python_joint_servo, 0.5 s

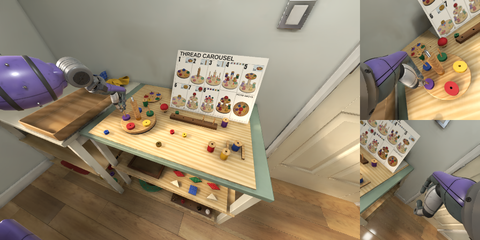R joints 102 72 -43 105 -102 83 -161, 534 -345 231, 0 0 -100, 99 17 0, 12, tips 17 28 106, 18 66 108, 6 43 74, -10 40 66. L joints 132 85 -104 103 76 -52 23, 521 426 95, -3 1 -100, -100 0 3, 0, tips 15 -35 125, 17 -52 126, 6 -44 71, -10 -40 63. Torso joints 331. Base. Head 20 43. Camera 191 28 436, 69 24 -68, 33 -94 0
right.servo_j([1.778, 1.248, -0.748, 1.831, -1.782, 1.449, -2.817])
right.gripper.move(0.012)
right.move_thumb(0.017, 0.028, 0.106)
right.move_index(0.018, 0.066, 0.108)
right.move_middle(0.006, 0.043, 0.074)
right.move_ring(-0.010, 0.040, 0.066)
left.servo_j([2.313, 1.476, -1.817, 1.791, 1.335, -0.912, 0.402])
left.gripper.move(0.000)
left.move_thumb(0.015, -0.035, 0.125)
left.move_index(0.017, -0.052, 0.126)
left.move_middle(0.006, -0.044, 0.071)
left.move_ring(-0.010, -0.040, 0.063)
torso.move(0.331)
base.move(0.000, 0.000, 0.000)
head.move(0.341, 0.754)

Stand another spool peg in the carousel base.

right.move_thumb(0.017, 0.027, 0.106)
right.move_index(0.017, 0.066, 0.108)
left.servo_j([2.291, 1.474, -1.825, 1.789, 1.321, -0.885, 0.412])
left.move_thumb(0.016, -0.040, 0.124)
left.move_index(0.017, -0.052, 0.125)
left.move_middle(0.006, -0.044, 0.072)
left.move_ring(-0.010, -0.040, 0.064)
